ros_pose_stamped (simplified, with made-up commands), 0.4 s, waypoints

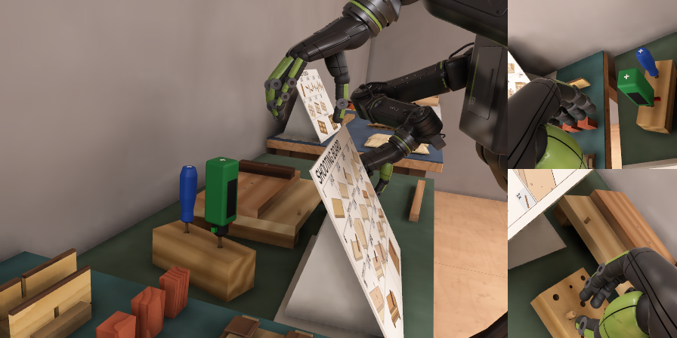R 308 -4 79, 12 3 -99, 92 36 12, 14, tips 15 32 125, 24 61 125, 6 61 125, -10 40 66, -22 39 59. L 440 395 321, 1 0 -100, -98 -20 -1, 73, tips 15 -3 124, 21 -91 126, 4 -90 125, -13 -91 122, -27 -93 108. Base. Camera 399 1058 408, 17 -95 -26, -98 -19 7
right_pose: {position: {x: 0.3078, y: -0.0039, z: 0.0791}, orientation: {x: 0.563, y: 0.824, z: 0.047, w: 0.039}}
right_gripper: {position: 0.0144}
right_thumb: {thumb_x: 0.0153, thumb_y: 0.0319, thumb_z: 0.1249}
right_index: {index_x: 0.0237, index_y: 0.0614, index_z: 0.1255}
right_middle: {middle_x: 0.0065, middle_y: 0.0612, middle_z: 0.1249}
right_ring: {ring_x: -0.0097, ring_y: 0.0402, ring_z: 0.0660}
right_little: {little_x: -0.0216, little_y: 0.0393, little_z: 0.0592}
left_pose: {position: {x: 0.4400, y: 0.3953, z: 0.3209}, orientation: {x: -0.775, y: 0.631, z: -0.002, w: 0.002}}
left_gripper: {position: 0.0726}
left_thumb: {thumb_x: 0.0151, thumb_y: -0.0030, thumb_z: 0.1245}
left_index: {index_x: 0.0210, index_y: -0.0907, index_z: 0.1258}
left_middle: {middle_x: 0.0039, middle_y: -0.0904, middle_z: 0.1251}
left_ring: {ring_x: -0.0129, ring_y: -0.0908, ring_z: 0.1216}
left_little: {little_x: -0.0274, little_y: -0.0926, little_z: 0.1079}
base: {forward: 0.0000, left: 0.0000, turn_left: 0.000}

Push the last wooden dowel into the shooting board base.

right_pose: {position: {x: 0.3075, y: -0.0016, z: 0.0547}, orientation: {x: 0.563, y: 0.825, z: 0.040, w: 0.038}}
right_gripper: {position: 0.0025}
right_thumb: {thumb_x: 0.0153, thumb_y: 0.0389, thumb_z: 0.1239}
right_index: {index_x: 0.0237, index_y: 0.0554, index_z: 0.1255}
right_middle: {middle_x: 0.0065, middle_y: 0.0572, middle_z: 0.1249}
right_ring: {ring_x: -0.0097, ring_y: 0.0402, ring_z: 0.0661}
right_little: {little_x: -0.0211, little_y: 0.0393, little_z: 0.0591}
left_pose: {position: {x: 0.4398, y: 0.3954, z: 0.3209}, orientation: {x: -0.775, y: 0.631, z: -0.002, w: 0.002}}
left_gripper: {position: 0.0728}
left_thumb: {thumb_x: 0.0146, thumb_y: -0.0028, thumb_z: 0.1244}
left_index: {index_x: 0.0210, index_y: -0.0909, index_z: 0.1258}
left_ring: {ring_x: -0.0128, ring_y: -0.0909, ring_z: 0.1216}
left_little: {little_x: -0.0273, little_y: -0.0929, little_z: 0.1083}
base: {forward: 0.0002, left: 0.0001, turn_left: 0.000}
